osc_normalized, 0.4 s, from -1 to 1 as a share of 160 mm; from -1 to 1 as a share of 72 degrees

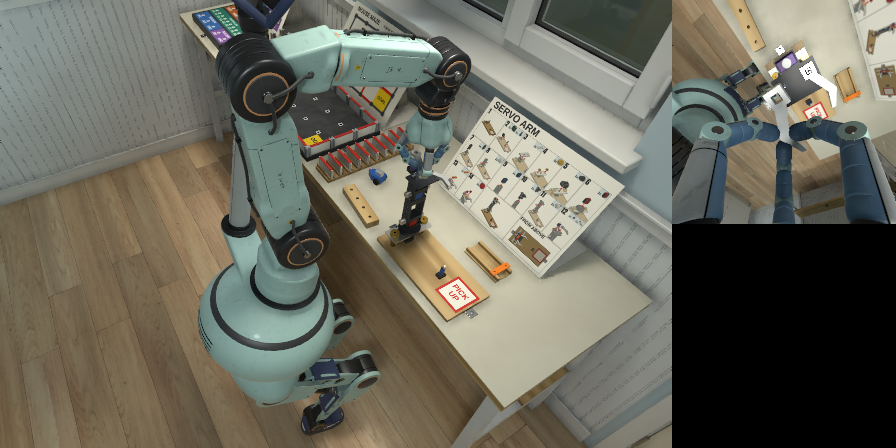R 263 0 1062, -1 0 -100, 57 -82 -1, 11, tips 0 -14 132, 13 7 133, -11 6 132. Base. Camera -235 -603 1734, 29 59 -75, 91 -42 2

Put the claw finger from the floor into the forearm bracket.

[0.000, 0.000, 0.000, 0.000, 0.000, 0.000, 1.00, 0.000, 0.000, 0.000, 0.000, 0.000, 0.000, 0.000, 0.000, 0.000, 0.026, -0.026, 0.000]
